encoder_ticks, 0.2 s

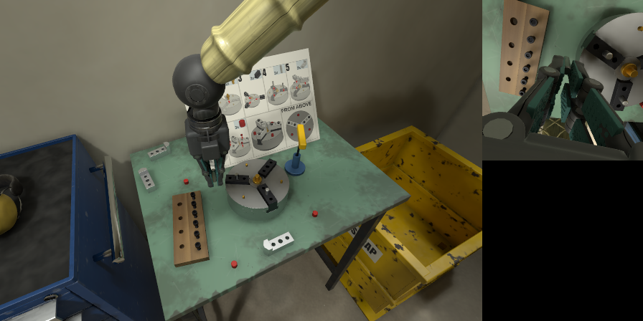R joints 134 22 37 114 -57 -49 -100, 664 -77 152, 1 1 -100, -34 -94 -1, 8. Torso joints 653. Camera 297 52 582, 61 -34 -71, -52 -85 -4
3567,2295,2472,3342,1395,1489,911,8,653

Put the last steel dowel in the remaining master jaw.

3595,2353,2437,3366,1374,1476,882,0,653
